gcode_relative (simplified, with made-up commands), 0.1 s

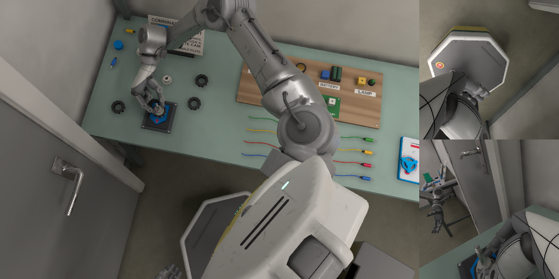R 531 -239 849, -68 29 -67, 42 91 -4, 11, tips 15 29 134, 18 63 135, 7 49 67, -11 46 61. L 216 181 728, -13 -99 2, 16 -1 99, 104, tips 9 10 133, 25 -112 135, 6 -113 135, -11 -113 131. Base. Camera 162 35 1920, 14 -25 -96, -85 -52 1

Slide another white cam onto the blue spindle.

T1 G91 G1 X0.0 Y0.0 Z0.0 A0.0 B0.0 C0.0 S11.0
T1 M100 (thumb) 0.0 -2.2 0.1
T1 M100 (index) 0.0 2.2 0.1
